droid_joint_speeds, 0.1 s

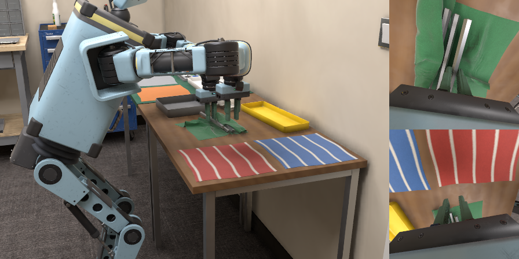R joints 129 43 -106 112 -86 79 -29, 472 -191 881, -1 0 -100, -99 -11 1, 23. L joints 113 15 -97 98 -98 82 0, 464 12 815, 1 0 -100, -99 -12 -1, 14. Torso joints 377. Base. Camera -106 -1612 1381, 28 90 -34, 95 -30 -1

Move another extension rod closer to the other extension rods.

[0.00, 0.00, 0.00, 0.01, 0.00, 0.00, 0.00, 0.79, 0.08, -0.04, 0.06, -0.14, 0.05, 0.04, -0.20, 0.93, 0.000, 0.000, 0.000, 0.00]
